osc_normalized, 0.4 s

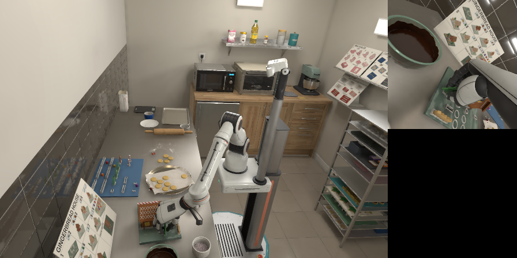R 536 474 53, 8 -24 -97, 99 13 5, 5, tips 21 54 177, 33 80 178, 9 81 178, -14 61 79, -31 59 72. Base. Camera 558 1387 1100, -12 -88 -46, -99 11 6

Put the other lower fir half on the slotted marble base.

[0.000, 0.000, 0.000, 0.000, 0.000, 0.000, 0.79, 0.000, -0.025, 0.000, -0.001, 0.017, 0.000, 0.000, 0.025, 0.001, 0.001, -0.023, 0.061, 0.001, -0.017, 0.045, 0.000, 0.000, 0.000]
